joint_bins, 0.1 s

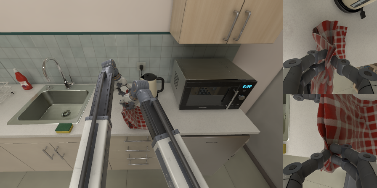R joints -30 103 130 14 -76 110, 582 199 204, 27 42 -86, 23 -90 -37, 0, tips 0 -7 144, 12 8 145, -12 9 145. L joints 13 103 230 22 -99 92, 701 223 204, 12 -35 -93, 16 -92 37, 0, tips 0 8 143, 12 -9 145, -12 -9 145. Torso joints 691. Camera 46 15 763, 76 13 -63, 16 -99 0

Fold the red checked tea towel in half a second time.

124 123 128 128 135 131 0 128 128 128 128 128 128 128 128 128 132 124 128 128 130 123 0 128 128 128 128 128 128 128 128 128 128
